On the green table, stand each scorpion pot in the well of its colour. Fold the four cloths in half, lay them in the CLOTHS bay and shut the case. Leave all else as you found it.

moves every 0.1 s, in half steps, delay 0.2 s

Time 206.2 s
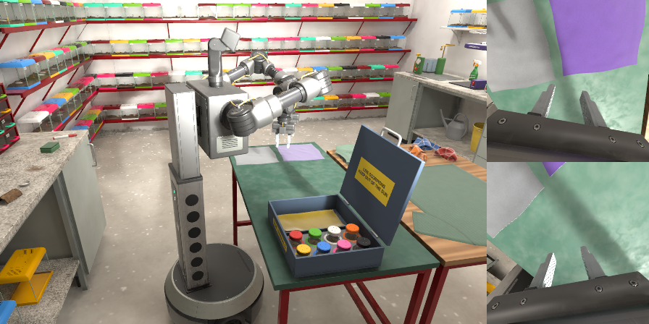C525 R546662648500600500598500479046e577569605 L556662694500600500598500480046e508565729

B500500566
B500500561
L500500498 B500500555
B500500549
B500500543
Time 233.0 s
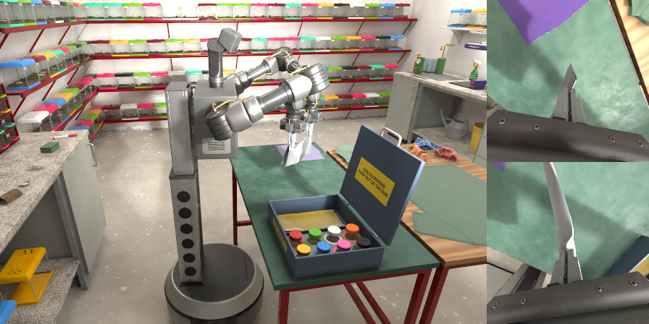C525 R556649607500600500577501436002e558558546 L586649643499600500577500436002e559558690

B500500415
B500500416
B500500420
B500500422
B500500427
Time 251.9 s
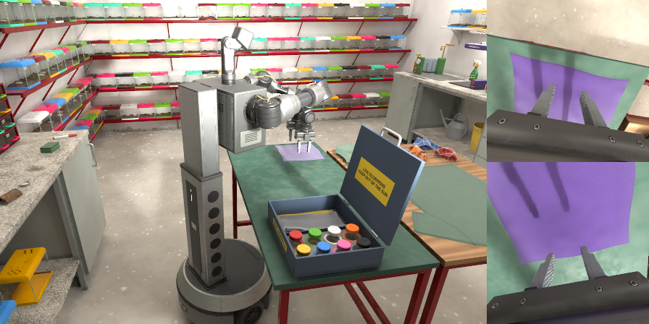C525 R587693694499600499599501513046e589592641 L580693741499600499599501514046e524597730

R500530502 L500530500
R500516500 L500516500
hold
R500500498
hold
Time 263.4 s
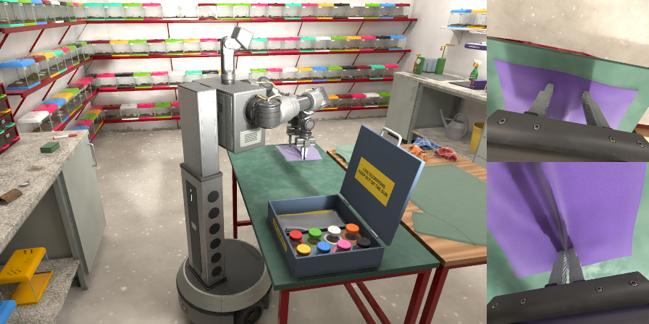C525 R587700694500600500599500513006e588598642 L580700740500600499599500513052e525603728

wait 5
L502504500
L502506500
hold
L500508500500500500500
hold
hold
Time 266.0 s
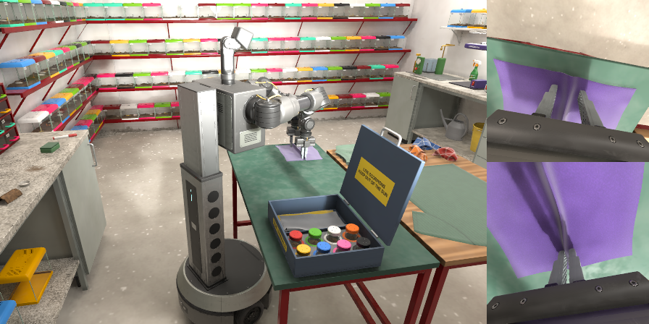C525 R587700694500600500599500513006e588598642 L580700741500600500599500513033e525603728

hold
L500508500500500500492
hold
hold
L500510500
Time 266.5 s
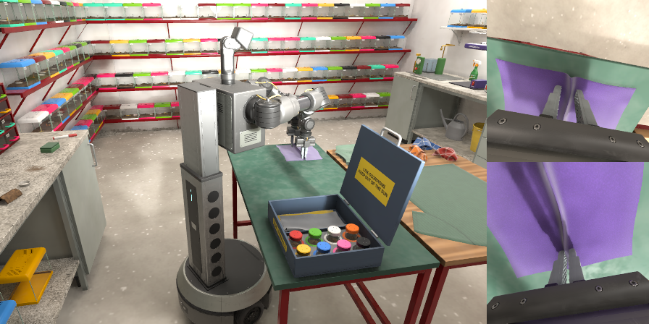C525 R587700694500600500599500513006e588598642 L580700741500600500599500514025e525603728

L500508500500500500492
hold
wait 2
L500508500498500501493
hold
hold
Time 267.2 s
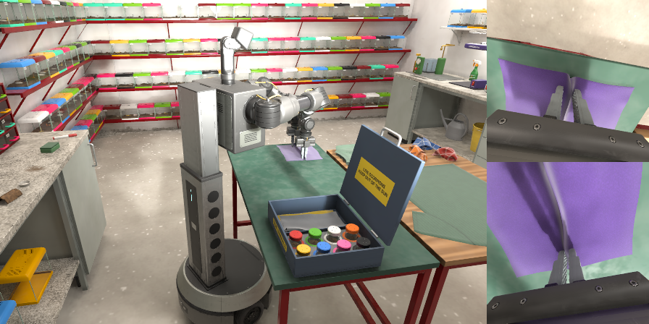C525 R587700694500600500599500513006e588598642 L580700741500600501599500513013e525603728

L500510500500500500500
L500510500500500500495
L500508500
hold
hold
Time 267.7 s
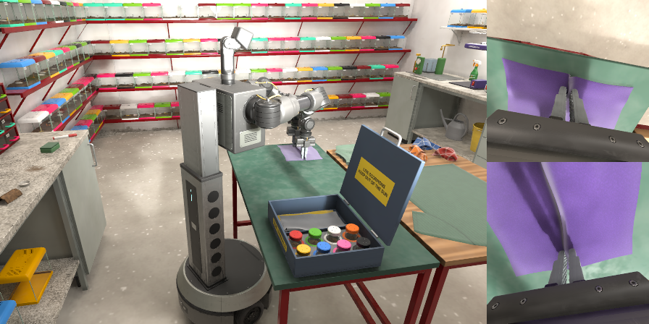C525 R587700694500600500599500513006e588598642 L580700741500600500599500513007e525603728

hold
hold
hold
hold
hold
hold
hold
L500510502
hold
hold
L500508500
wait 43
R500506500
R500504500 L498506501
hold
R500502500500500500495 L500504500
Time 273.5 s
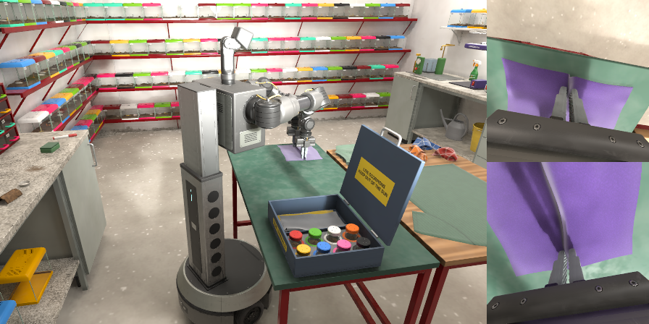C525 R587700694500600500599500513006e588598642 L581700741500600500599500513007e525603728

hold
R500500500 L498502500500500500495
hold
hold
hold
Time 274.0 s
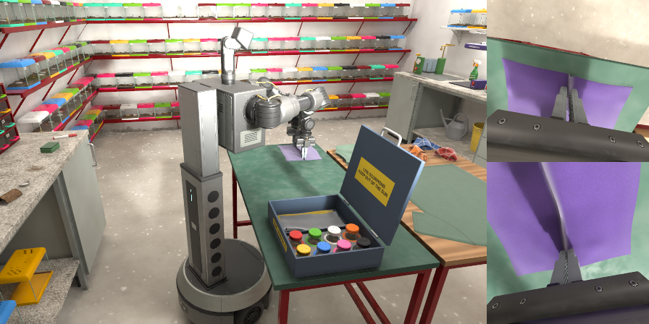C525 R587700694500600500599500513002e589598641 L580700741500600500599500513004e525602729

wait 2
R500494500 L500496500
R500486500 L500486500
R500476500 L500476500
R500470500 L500470500
R500466500 L498468500
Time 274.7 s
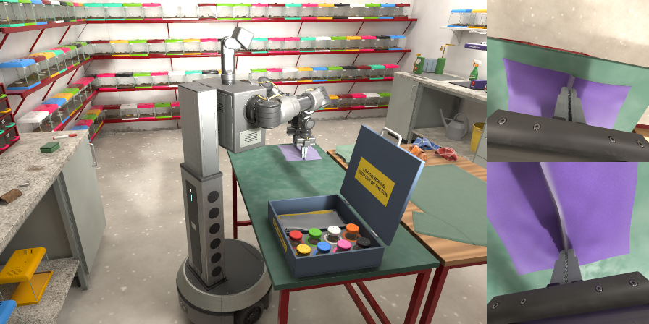C525 R587698694500600500599500513002e589596641 L580699741500600500599500513002e525600729

R500462502 L500462500
R500454502 L500452500
R498444500 L500444498
R499438498 L500438498
R500436500 L498436500
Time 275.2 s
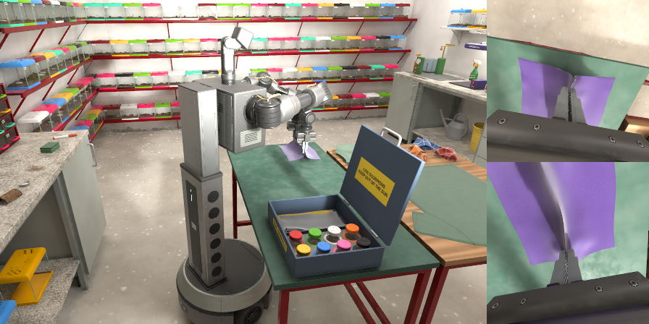C525 R587688695500600500599500513002e590588640 L581689741500600500599500513002e523592731

R498436500e495448495 L498436500
R493438496 L493436496
R482438489 L484436488
R467442482500502500500 L470438480500502502500
R453450474500504500500 L457448473500504502500
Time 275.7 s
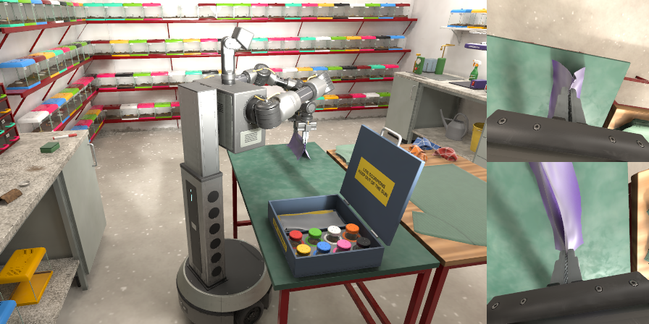C525 R586673694500600500599500513002e590576637 L580673740500600500599500514002e520580734

R442456467 L448456467500506500500
R435462464498504501500 L442462466498506500500
R435462464498506501500 L442462466
R435464464e497468489 L444464466500504502500
R437464462500504500500 L445464464500506502500
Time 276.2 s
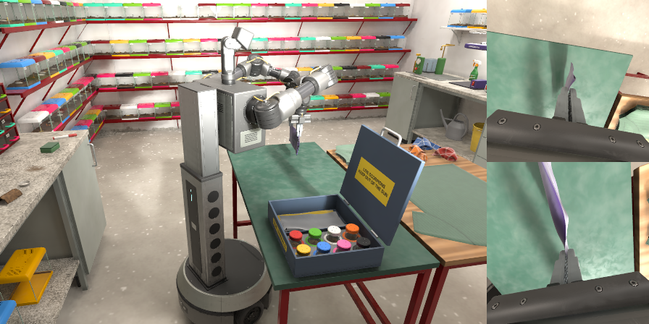C525 R573661687500600500600500510002e592568632 L568661733500600500600500510002e509569742

R437462462500504500500 L445464464
R437462464500506500500 L445462464498504501500
R440466467 L448466467500504502500
R445470470498504501500 L453468472500504502500
R455474475 L461476474500504500500
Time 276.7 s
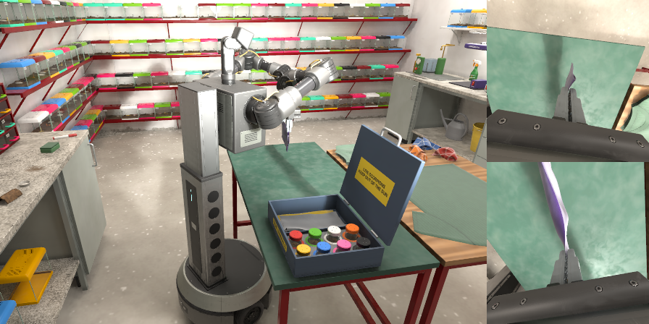C525 R557652678500600501600500506002e590561630 L554652724500600500600500506002e500561747

R464480479500504502500 L470480480e479474501
R473486483500502500500 L477486484500502502500e484472496
R480488489 L484488490500502502500e489474493
R489494493 L491494494
hold
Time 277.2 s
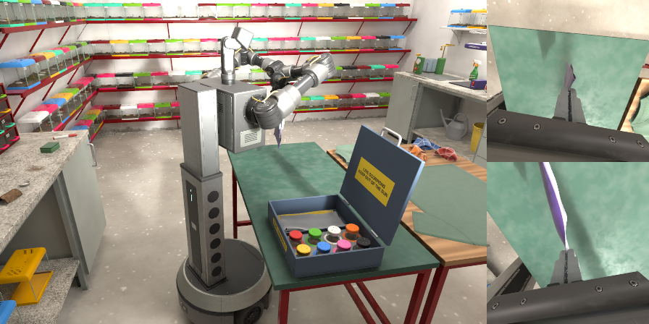C525 R548646672500600500600500503002e588557630 L546646719500600500600500503002e495555747

hold
hold
hold
hold
hold
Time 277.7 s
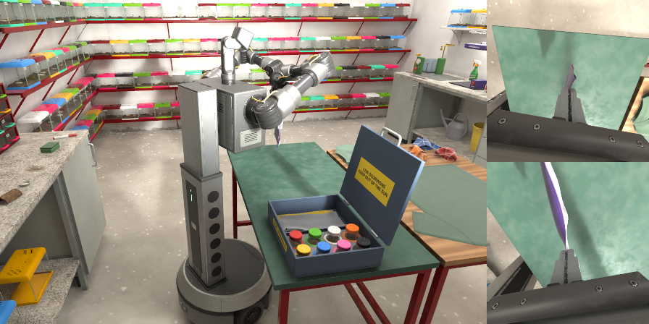C525 R547646672500600500600500504002e588557630 L546646718499600500600501503002e495555747

L499498498
hold
hold
hold
hold
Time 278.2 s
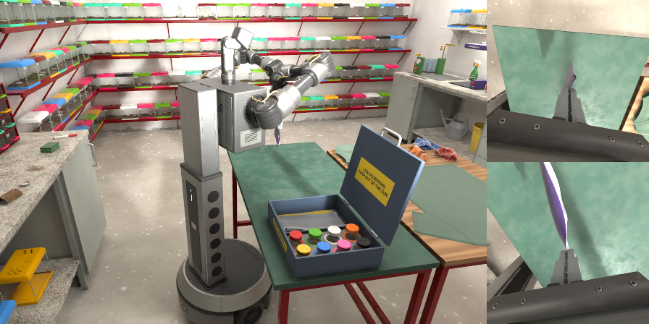C525 R547646672500600500600500504002e588557630 L545646718499600500600501503002e495555746

B500500498
B500500493
B500500486
B500500478
R502500499500502500500 B500500470
L502498499 B500500463
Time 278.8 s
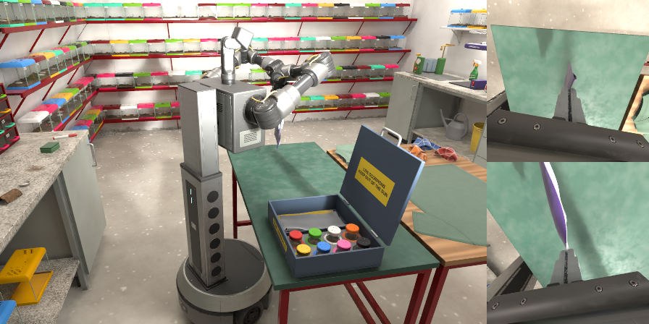C525 R548646670500600500600500501002e588557626 L548646716499600500600501500002e500555746

B500500456
R500498498 B500500450
L500500498 B500500443
B500500438
L501500496 B500500433
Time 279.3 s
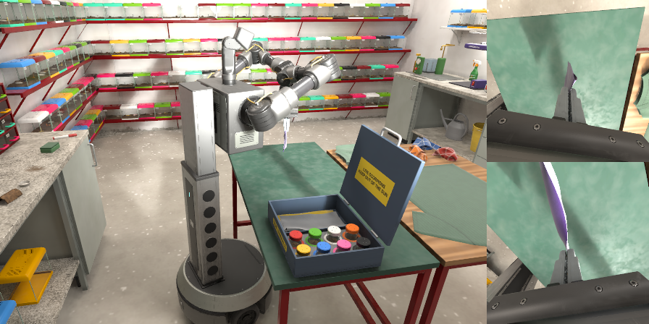C525 R556646657500600500599500485002e589557606 L563645703499600500599501485002e521555739

R499500498 B500500428
R499500498 B500500423
B500500419
R500500498 B500500418
B500500415
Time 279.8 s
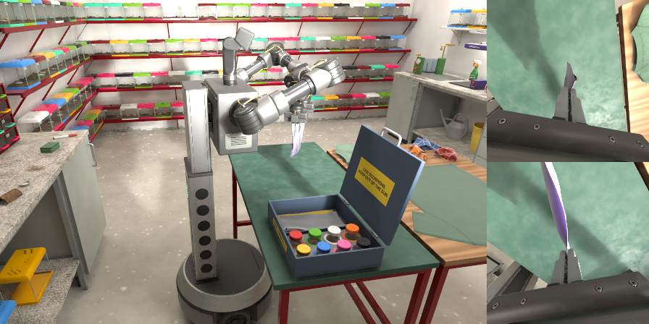C525 R564646633500600500592500460002e582557575 L583645676499600500592501460002e553555721

B500500413
B500500414
B500500413
B500500413
B500500414
